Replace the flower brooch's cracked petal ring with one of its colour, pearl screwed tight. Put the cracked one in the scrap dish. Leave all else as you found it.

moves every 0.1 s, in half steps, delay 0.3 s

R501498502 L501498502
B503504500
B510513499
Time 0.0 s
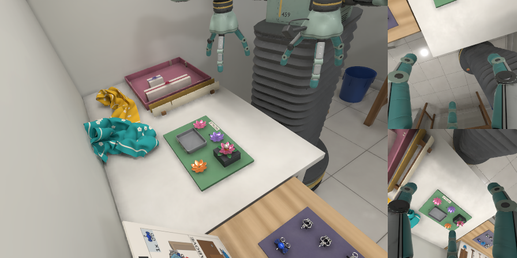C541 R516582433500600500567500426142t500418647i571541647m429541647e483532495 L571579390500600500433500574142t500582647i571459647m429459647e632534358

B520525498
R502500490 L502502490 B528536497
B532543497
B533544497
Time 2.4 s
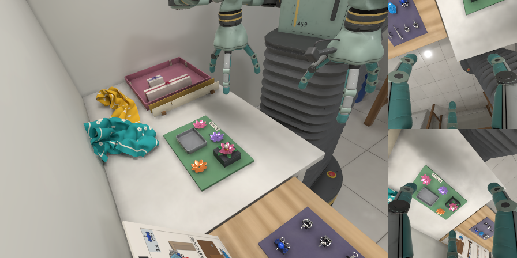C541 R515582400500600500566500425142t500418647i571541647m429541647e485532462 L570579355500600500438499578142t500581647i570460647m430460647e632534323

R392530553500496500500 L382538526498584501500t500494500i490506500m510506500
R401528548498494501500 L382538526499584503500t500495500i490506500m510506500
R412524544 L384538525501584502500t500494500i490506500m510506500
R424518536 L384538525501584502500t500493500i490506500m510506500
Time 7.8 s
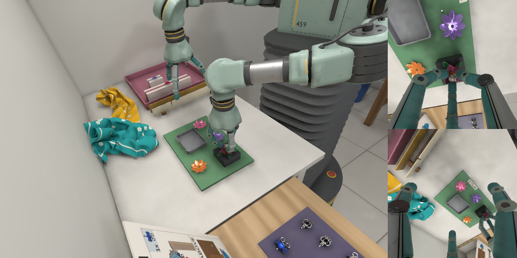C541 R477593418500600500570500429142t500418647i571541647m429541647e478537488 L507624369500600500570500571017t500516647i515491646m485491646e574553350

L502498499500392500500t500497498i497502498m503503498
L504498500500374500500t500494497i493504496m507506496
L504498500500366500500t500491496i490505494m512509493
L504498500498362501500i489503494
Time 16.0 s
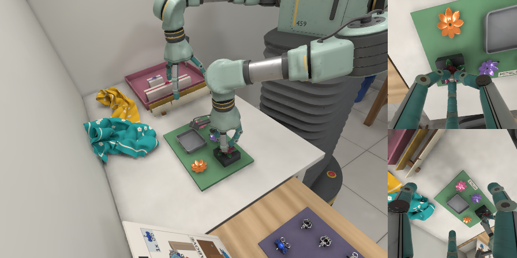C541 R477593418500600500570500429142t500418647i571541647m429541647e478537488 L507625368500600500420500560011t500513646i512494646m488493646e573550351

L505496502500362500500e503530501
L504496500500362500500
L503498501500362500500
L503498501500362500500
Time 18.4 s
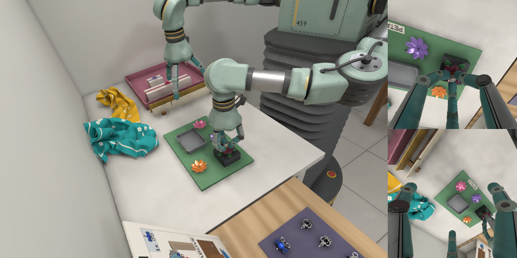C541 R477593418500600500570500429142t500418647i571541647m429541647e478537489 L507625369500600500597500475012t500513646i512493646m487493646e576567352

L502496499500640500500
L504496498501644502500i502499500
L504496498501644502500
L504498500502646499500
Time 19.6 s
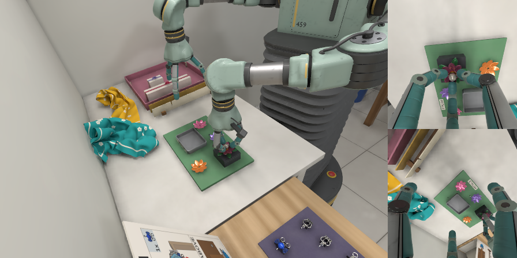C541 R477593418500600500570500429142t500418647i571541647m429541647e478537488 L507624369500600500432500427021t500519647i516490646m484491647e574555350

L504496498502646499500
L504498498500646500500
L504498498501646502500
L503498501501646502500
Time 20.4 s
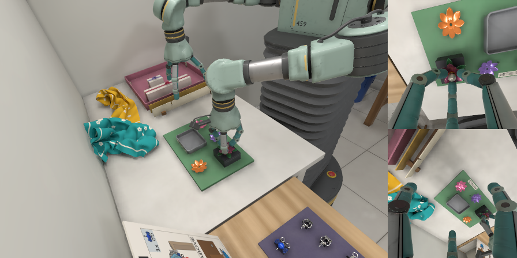C541 R477593418500600500570500429142t500418647i571541647m429541647e478537488 L507625369500600500433500574022t500519647i516491646m484491647e573549351

L504496500502646499500
L503498501500646500500
L503496501501638502500
L504498500501600502500
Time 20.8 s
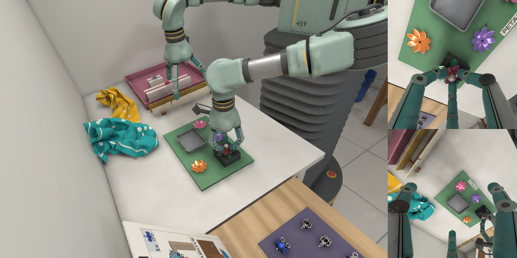C541 R477593418500600500570500429142t500418647i571541647m429541647e478537488 L507624369500600500509500600022t500519647i516491646m484491647e573546351

L504496498500556500500
L504498498500522500500
hold
hold
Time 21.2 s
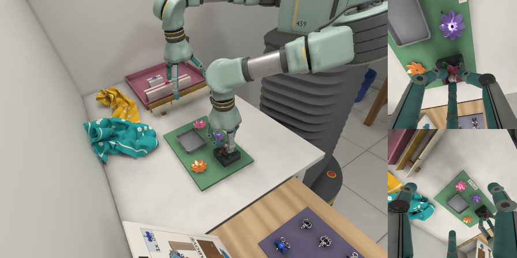C541 R477593418500600500570500429142t500418647i571541647m429541647e478537488 L507624369500600500576500565022t500519647i516491646m484491647e572544352

hold
L504496500500496500500t500494500i496502500m505502500
L504496500500490500500
L504496500500470500500t500494500i496502500m505503500
L503498501500446500500t500494500i496503500m505503500
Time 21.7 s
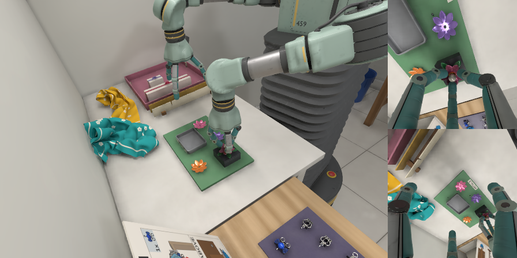C541 R477593418500600500570500429142t500418647i571541647m429541647e478537488 L507624369500600500582500558022t500519647i516491646m484491647e572544352

L503498501500412500500t500498499i499500500m502501499e500520500
L503498501500386500500t500495497i495503497m506504496
L503498501500370500500t500492495i491505494m510507493
L503498501500364500500t500490495i488506493m512508493
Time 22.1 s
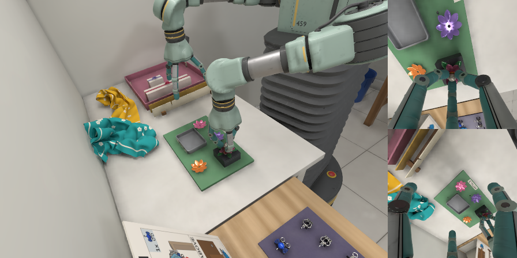C541 R477593418500600500570500429142t500418647i571541647m429541647e478537488 L507624369500600500573500569013t500514648i513492647m487492648e572544352

L503496501500360500500
L504496500498360501500
L504496500498360501500
L504498500498360501500
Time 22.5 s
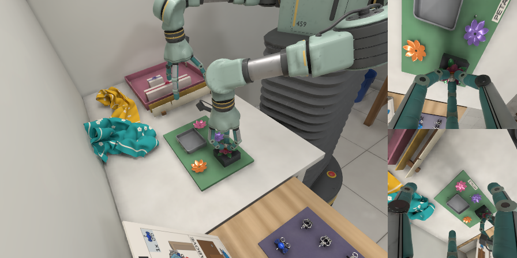C541 R477593418500600500570500429142t500418647i571541647m429541647e478537488 L507624369500600500514500599011t500513647i512493646m488493647e573546351

L504498500500360500500
L503498501500360500500
L504498500500360500500
L504496500500358500500
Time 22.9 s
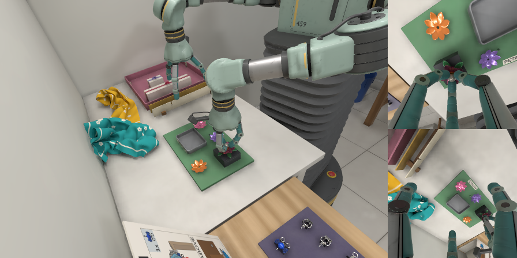C541 R477593418500600500570500429142t500418647i571541647m429541647e478537488 L507624369500600500439500579011t500512647i512493646m488493647e573548351

L504496500500358500500e503530501
L504496500500358500500
L503498501500360500500
L503498501500360500500
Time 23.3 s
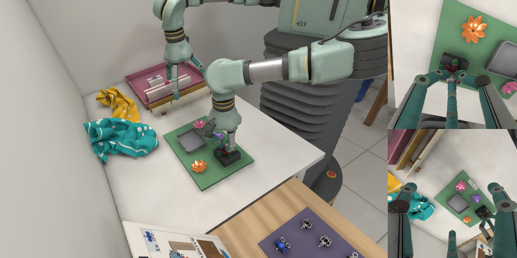C541 R477593418500600500570500429142t500418647i571541647m429541647e478537488 L507624369500600500401500512011t500512647i512493646m488493647e574551351

L503498501500360500500
L503498501500360500500
L503498501500360500500
L503498503500360500500
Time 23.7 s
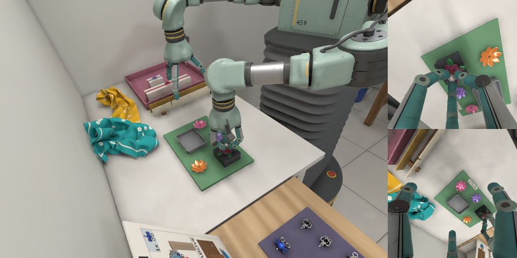C541 R477593418500600500570500429142t500418647i571541647m429541647e478537489 L507624368500600500422500437011t500512647i512493646m488493647e575555350

L503498503500360500500
L503496503500360500500
L503496501500360500500
L503496501500360500500
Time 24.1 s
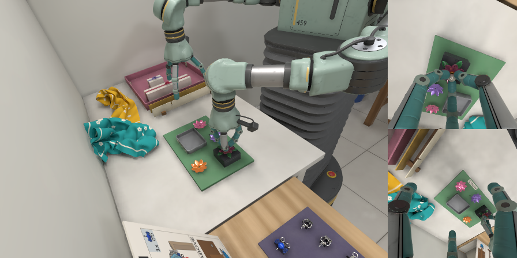C541 R477593418500600500570500429142t500418647i571541647m429541647e478537489 L507624368500600500490500400011t500513647i512493646m488493647e575559350

L503498501500360500500
L503498501500366500500
L503498501500404500500
L503498501500446500500
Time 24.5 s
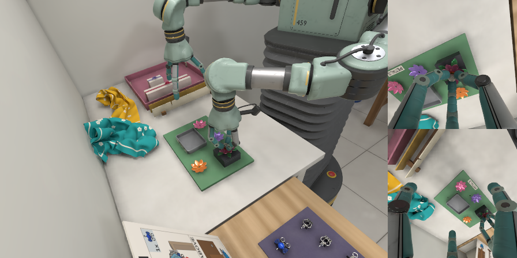C541 R477593418500600500570500429142t500418647i571541647m429541647e478537489 L507624368500600500564500423011t500513647i512493646m488493647e575563351

hold
hold
hold
hold
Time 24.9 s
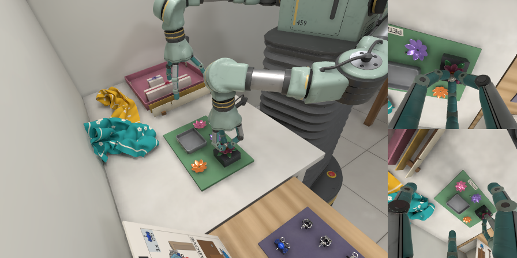C541 R477593418500600500570500429142t500418647i571541647m429541647e478537489 L507624369500600500596500473011t500513647i512493646m488493647e575566352

L503498501501504502500t500496498i494503497m506504497
L503498501501514502500t500501500i499500500m501500500
L503498501500548500500t500501500i501499500m499499500
L504498500500588500500t500502500i503498500m498498500
L504498500500618500500t500503500i504498500m497498500
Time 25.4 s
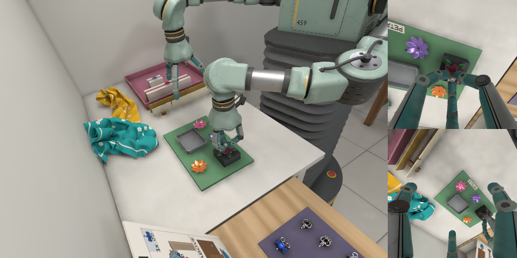C541 R477593418500600500570500429142t500418647i571541647m429541647e478537489 L507624369500600500597500475011t500513647i512493646m488493647e575566352

L504496498500630500500t500503500
L504496498500634500500i501500500m498499500
L503496501500636500500t500502500
L503498501502636499500
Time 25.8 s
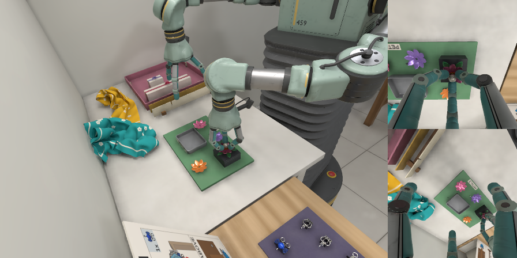C541 R477593418500600500570500429142t500418647i571541647m429541647e478537489 L507624369500600500580500440017t500516647i515491646m486491647e575563351

L503496501502636499500
L504498500500636500500i500499500
L504496498501636502500
L504498500501638502500
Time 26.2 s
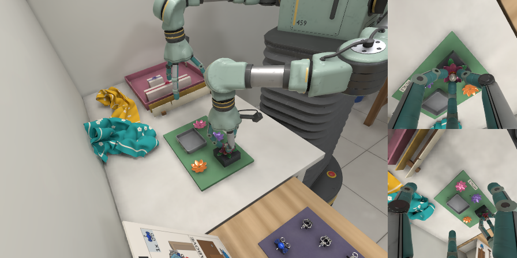C541 R477593418500600500570500429142t500418647i571541647m429541647e478537489 L507624369500600500516500401021t500518647i516491646m484491647e575559351

L504496498501636502500i501500500
L504498500500636500500
L503496501500636500500e492488508
L503496501500638500500
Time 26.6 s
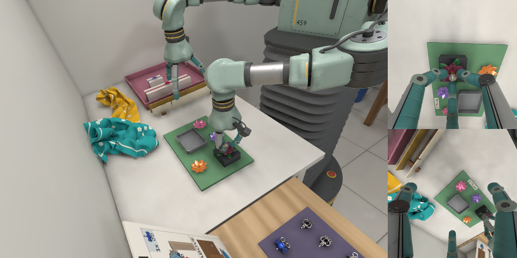C541 R477593418500600500570500429142t500418647i571541647m429541647e478537488 L507624369500600500442500418021t500519647i516490646m484490647e574554350

L503498501500638500500
L504498500500636500500
L504498498500636500500
L504496498501636502500
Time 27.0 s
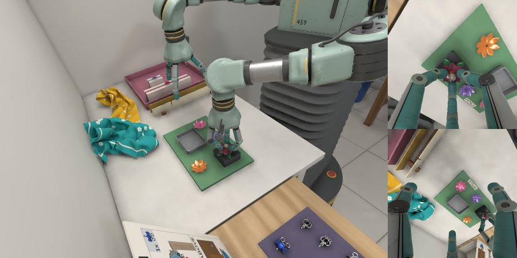C541 R477593418500600500570500429142t500418647i571541647m429541647e478536488 L507624369500600500402500482022t500519647i517491646m484490647e574551351

L504498500503636501500
L503498501502636499500
L503496501500636500500
L503496501500638500500
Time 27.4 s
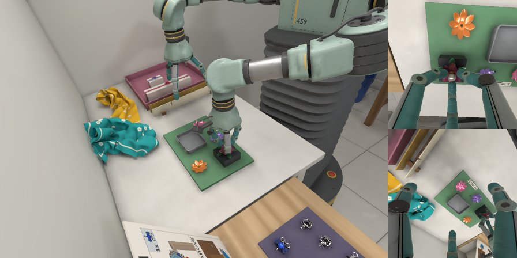C541 R477593418500600500570500429142t500418647i571541647m429541647e478536488 L507624368500600500417500556022t500519647i517491646m484490647e573548351

L504496500501638502500
L504498500501638502500e495500504
L504496498501636502500
L504498500500636500500
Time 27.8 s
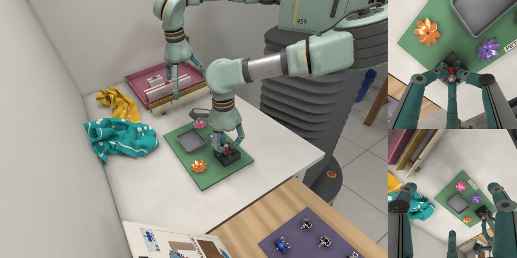C541 R477593418500600500570500429142t500418647i571541647m429541647e478536489 L507624369500600500480500598022t500519647i517491646m484490647e573546352

L503496501500628500500
L503498501500594500500
L503498501500552500500
hold
